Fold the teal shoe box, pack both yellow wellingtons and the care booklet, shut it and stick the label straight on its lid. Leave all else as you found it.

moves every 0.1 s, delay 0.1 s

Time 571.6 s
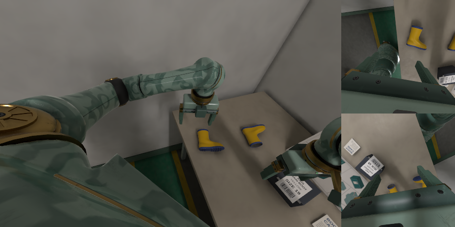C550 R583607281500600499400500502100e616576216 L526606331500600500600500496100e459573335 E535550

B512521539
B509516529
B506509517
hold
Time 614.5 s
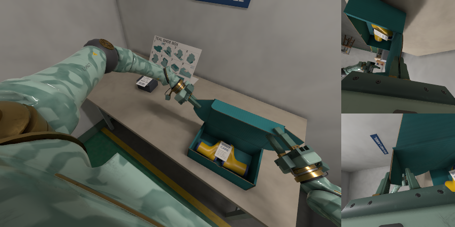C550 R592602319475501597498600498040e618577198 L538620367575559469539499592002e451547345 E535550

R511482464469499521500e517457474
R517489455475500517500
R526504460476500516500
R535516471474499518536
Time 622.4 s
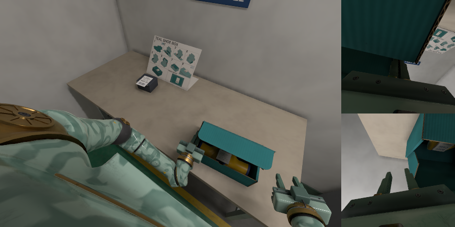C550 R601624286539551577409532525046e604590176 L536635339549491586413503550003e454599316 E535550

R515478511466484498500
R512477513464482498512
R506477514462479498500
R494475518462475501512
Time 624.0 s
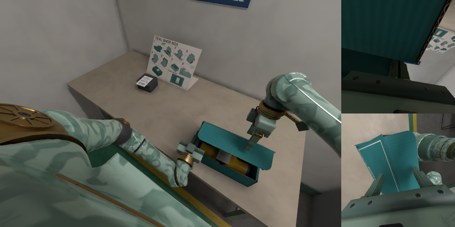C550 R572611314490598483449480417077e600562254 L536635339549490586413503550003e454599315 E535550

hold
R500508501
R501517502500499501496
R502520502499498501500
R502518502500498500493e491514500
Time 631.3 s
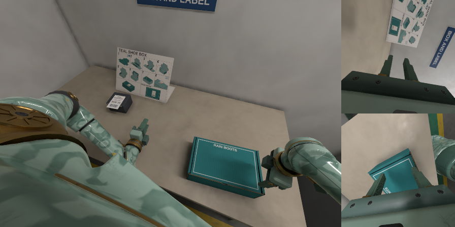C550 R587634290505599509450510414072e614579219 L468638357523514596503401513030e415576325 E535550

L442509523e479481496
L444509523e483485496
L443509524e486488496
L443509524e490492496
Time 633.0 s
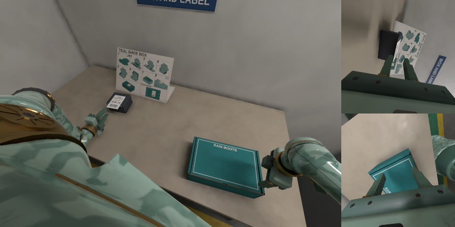C550 R587634290505599509450510414072e614579219 L408648382522514597503401514030e403569319 E535550

L507504528
L506504525
L504503520
L503502514
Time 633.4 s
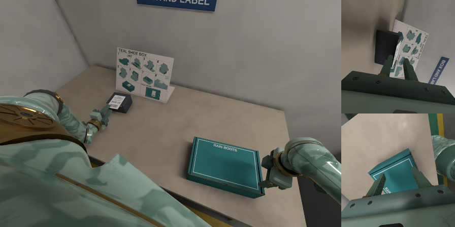C550 R587634290505599509450510414072e614579219 L411650392522514597503401514030e407572321 E535550

L502501507
hold
hold
L500499499500500500470
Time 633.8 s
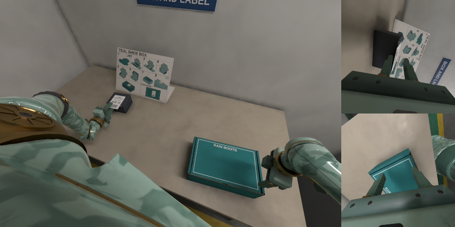C550 R587634290505599509450510414072e614579219 L412650396522514597503401514030e409574322 E535550

hold
hold
hold
hold
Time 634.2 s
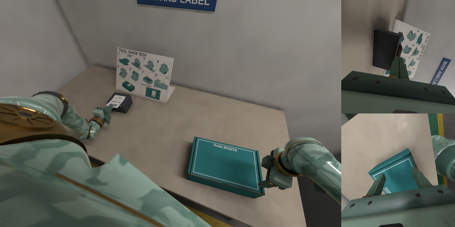C550 R587634290505599509450510414072e614579219 L412650396522514597503401514000e409574322 E535550

hold
L499487495500501500500
L500475488500503500500
L512468477500505500500
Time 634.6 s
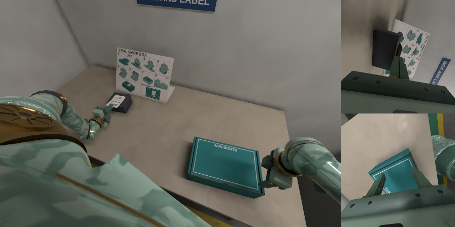C550 R587634290505599509450510414072e614579219 L412648395522514596503401514000e407571322 E535550

L528470469500507500500
L543479467500508500500
L551489469500508500500
L555494470501508499500e503499503
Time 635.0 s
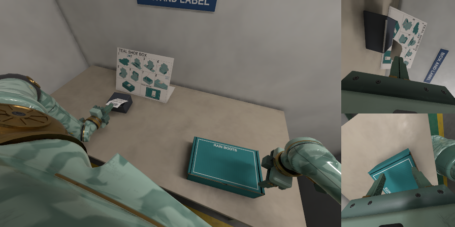C550 R587634290505599509450510414072e614579219 L422637384530515594505401514000e398558321 E535550

L555497471501508499500e507505505
L555498471500508500500e509507506
L555498470500508500500e510508506
L555497470500508500500e513511507
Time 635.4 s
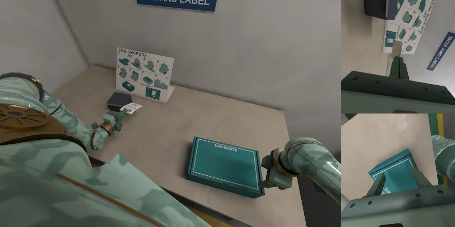C550 R587634290505599509450510414072e614579219 L445635372540514591506401513000e400559322 E535550

L554497470500508500500
L554497471500508500500
L554497471500508499500
L554498471500507499500e524519508
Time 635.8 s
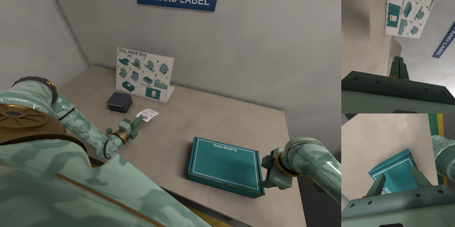C550 R587634290505599509450510414072e614579219 L469634359550514586508401512000e406564325 E535550

L551498472500505500500e527520508
L541497477500503500500
L528498484
L514499492
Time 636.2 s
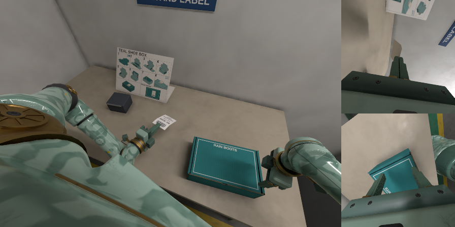C550 R587634290505599509450510414072e614579219 L490633348556514582508401512000e416572327 E535550

L505500497500501500500
hold
hold
hold
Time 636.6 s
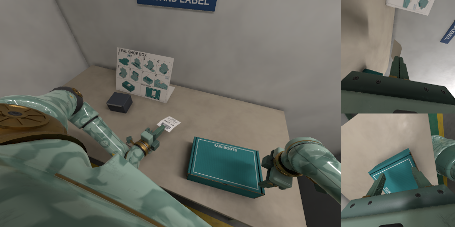C550 R587634290505599509450510414072e614579219 L494633346557514581508401511000e418574328 E535550

hold
hold
L499500500
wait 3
B499498503
B498491510
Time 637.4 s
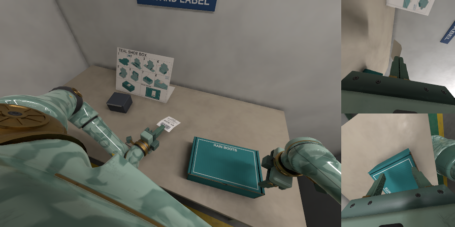C550 R587634290505599509450510414072e614579219 L493633346557514581508401511000e418574328 E535550

L500499500 B495482519
B493473529
B492466538
B491459545
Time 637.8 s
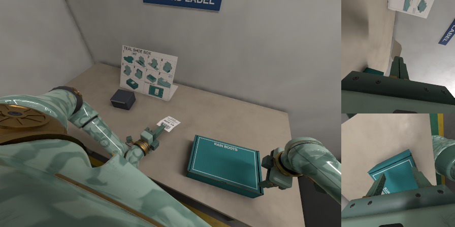C550 R587634290505599509450510414072e614579219 L493633346557514581508401512000e418574327 E535550

B489456548
B489455550
B490456549
B490458546
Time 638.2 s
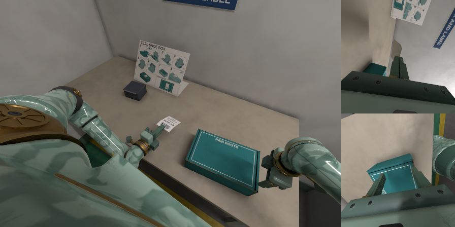C550 R587634290505599509450510414072e614579219 L493633346557514581508401511000e418574328 E535550

B491462541
B492469533
B494477525
B497487515
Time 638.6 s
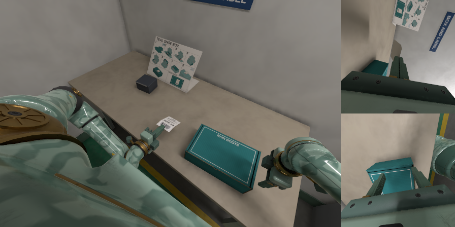C550 R587634290505599509450510414072e613579219 L493633346557514581508401511000e418574328 E535550

hold
hold
hold
hold
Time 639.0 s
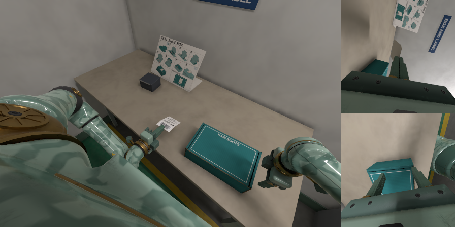C550 R587634290505599509450510414072e614579219 L493633346557514581508401512000e418574327 E535550

hold
hold
hold
R499499505500507501497 L509497494
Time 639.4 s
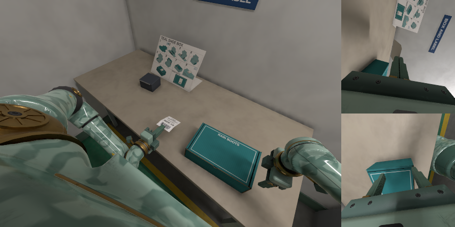C550 R587634290505599509450510414072e614579219 L493633346557514581508401511000e418574328 E535550

R498498510501515501491 L520494486
R497497516501523501500 L531493481
R496497520501529502493 L539494478e528522498
R496497521501531503500 L543496477501499500500e535525496
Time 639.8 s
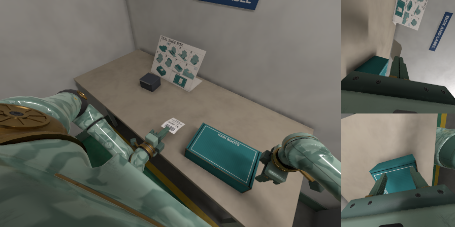C550 R586633294506599508434510426063e612579223 L501631341557514581508401512000e422578327 E535550

R496497521501531503494 L544497477e536525493
R497496521501531502500 L544497476e536524490
R496496521501531502494 L544497477e537522488
R496496521502531502500 L544498477e538521486
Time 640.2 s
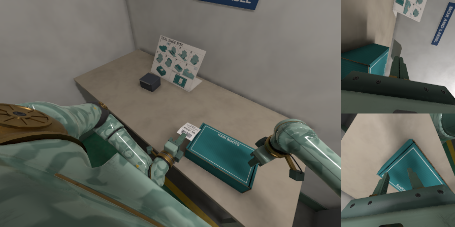C550 R585632304505600507407507464050e608578232 L520629331555513582508401511000e438589324 E535550

R496497521502531502493 L544498477500500499500e539519484
R496497521501532502500 L544498477e540516482
R496496522501531502494 L544499477500500500500e540513480
R495496521502531502500 L544502479500500500500e541511479
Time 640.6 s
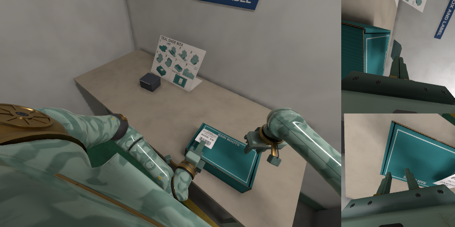C550 R583631313505600506401504511037e603577241 L539629322555513583507401511000e454597317 E535550

R495497520502530502497 L543507480e541509477
R497497516502524502500 L535520484500500500500e535508476
R497499512501517502500 L525530487500500500500e529507475
R493506509501509501500 L513531492500500500500
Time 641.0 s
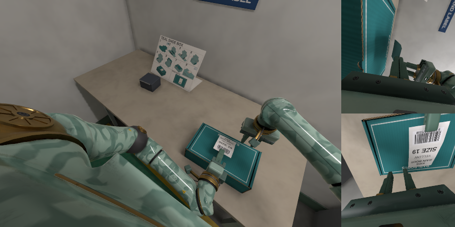C550 R581629321504600506414501550028e598575248 L557633314554512583507401510000e471601307 E535550

R488513508 L503524497
R485517507 L499513499
R486518506
R488518506 L499501500
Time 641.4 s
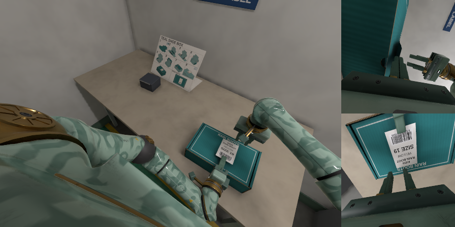C550 R577634325504600506418500557028e593576252 L560643312554512583506401510000e476603301 E535550

R489519505500500500500
R492521504
R495522502
R498517500
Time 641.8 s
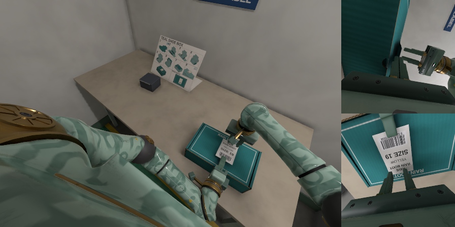C550 R573643327504600505418500557028e587579254 L560643312554512583507401510000e476603301 E535550

R500512499
R500506500
hold
hold
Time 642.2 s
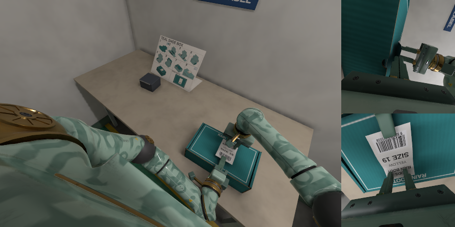C550 R572648328504600506418500557028e584580255 L560643312554512583507401510000e476603301 E535550

L500498499500500500514
L498496497
L491495488499500500500
L484495479498501501500
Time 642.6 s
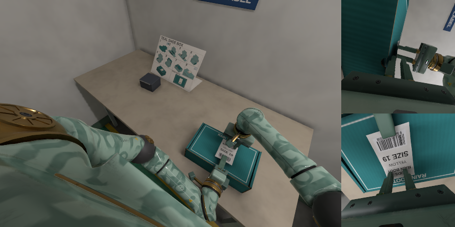C550 R572648328504600506418500557027e584580255 L560642311554512583507401510014e476603301 E535550

L478496475498501502500
L476500477498501502500e483506496
L477507481498501501500
L482515487498501501500
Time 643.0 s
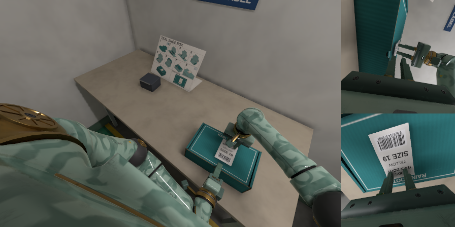C550 R572648328504600506418500557027e584580255 L551641302555517582510401514014e469606300 E535550

L490524494498501501500
R499502499 L499529502498501501500
R495503494499500501500 L506523510498501501500
R491503487497500502500 L510511514
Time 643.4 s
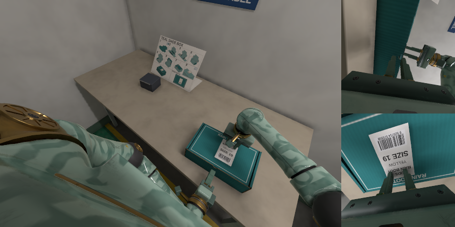C550 R572648328504600506418500557027e584580255 L547651299556520581511402516014e466608297 E535550

R488503483497500502500 L507503510
R488503482497500502500
R488503483496500502500
R488503483496500503500
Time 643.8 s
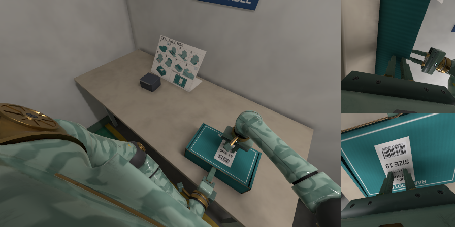C550 R568648322502600503418500557028e586583252 L549654302556520580511402517015e468607297 E535550

R488503482496500503500 L501500502
R489503482495500503500
R489504483495500503500
R489504483495500503500
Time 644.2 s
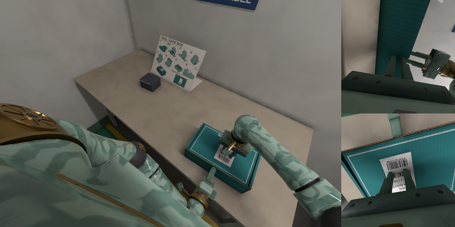C550 R564648316498600498418500557028e588585248 L549654302556520580511402517014e468607297 E535550

R490504485495500503500
R492504488
R495504492
hold
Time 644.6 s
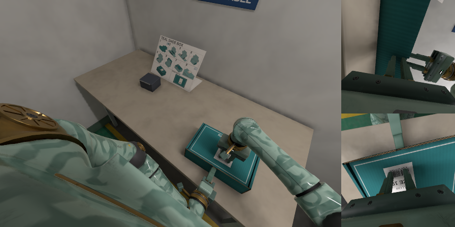C550 R560648311496600495418500558028e589586246 L549654302556521580511402517014e468607297 E535550

hold
hold
hold
R499485497500499499500 L481496500e486500508
R501467496502499498500 L461491500500500501506e469499514
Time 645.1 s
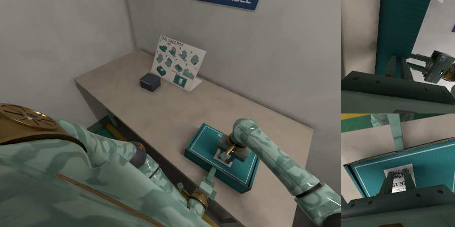C550 R560648310496600494418500558028e589586246 L549654302556521580511402517014e468607297 E535550

R509458493504500497500 L452484505e459496520
R517463486504500497513 L455478512500500500518e459491523
R527471480504500497500 L457474516e459487525
R533477477504500497516 L458473518501499499517e459483523
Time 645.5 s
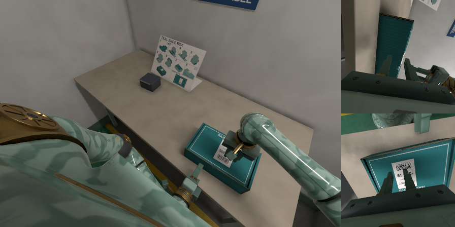C550 R563634307499600499418500557036e598581243 L532648304556522580512402518038e453605306 E535550

R535481476504500497500 L458473518e460480522
R534482476504500497511 L458474518501499500517
R534482475504500497500 L457474518
R535482475504500497512 L458474517500500500508
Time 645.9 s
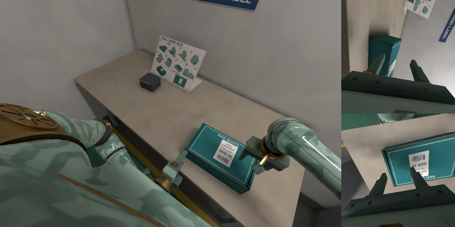C550 R577626297504600506418499557063e610577230 L514637312556521580512402517072e436597315 E535550

R534483475504500496500 L467479514e471474513
R532484476503500496505 L478485509
R526487481503500498500 L489492505
R519491486502500499500 L496497502
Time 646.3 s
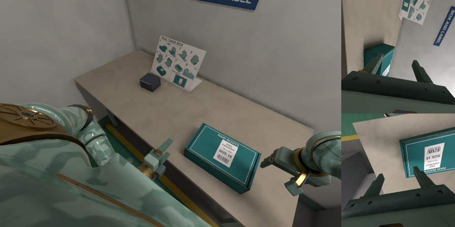C550 R592619286509599512418500557080e619572215 L500628318557522580512402518080e423586321 E535550

R509495493
R502499498
R500500500
hold
